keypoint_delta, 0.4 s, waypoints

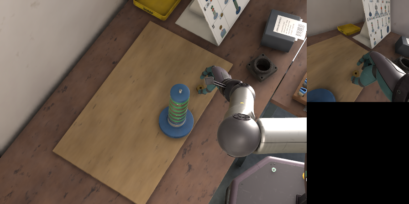R 184 1443 733, -49 87 7, 14 0 99, 26, tips 15 18 125, 15 75 125, 6 44 74, -10 40 66, -22 39 60. Camera 1500, 1 91 42, 100 -1 0

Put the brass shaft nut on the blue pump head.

R499516499501500510500500495t500505500i500495500m500500500l500500500
